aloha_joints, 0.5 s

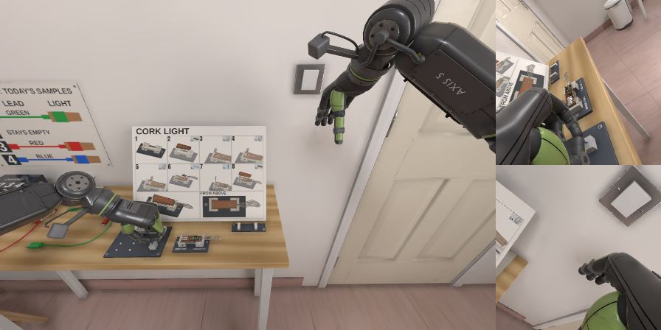R joints 111 38 -70 83 -104 98 -138, 550 -203 1109, 0 0 -100, 100 0 0, 96, tips 15 -12 123, 21 106 124, 4 106 125, -13 107 122, -28 104 102. L joints 94 65 -101 92 134 -62 -72, 457 249 826, 1 -14 -99, -8 99 -14, 0, tips 18 -39 106, 19 -51 108, 6 -45 65, -10 -41 58, -22 -41 53. Torso joints 283. Base. Camera 112 -1 1275, 86 -2 -52, -2 -100 0
[1.635, 1.127, -1.769, 1.613, 2.341, -1.077, -1.251, 0.00, 0.018, -0.039, 0.106, 0.019, -0.051, 0.108, 0.006, -0.045, 0.065, -0.010, -0.041, 0.058, -0.022, -0.041, 0.053, 1.933, 0.664, -1.225, 1.456, -1.812, 1.708, -2.405, 1.00, 0.015, -0.012, 0.123, 0.021, 0.106, 0.124, 0.004, 0.106, 0.125, -0.013, 0.107, 0.122, -0.028, 0.104, 0.102, 0.283, 0.000, 0.000, 0.000]

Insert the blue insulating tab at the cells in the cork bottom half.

[1.691, 1.022, -1.779, 1.652, 2.319, -1.010, -1.109, 0.00, 0.018, -0.043, 0.104, 0.020, -0.047, 0.105, 0.006, -0.045, 0.064, -0.010, -0.041, 0.058, -0.021, -0.040, 0.053, 1.929, 0.666, -1.226, 1.461, -1.813, 1.706, -2.402, 1.00, 0.015, -0.012, 0.123, 0.021, 0.106, 0.124, 0.004, 0.106, 0.125, -0.013, 0.107, 0.122, -0.028, 0.104, 0.102, 0.284, 0.000, 0.000, 0.000]
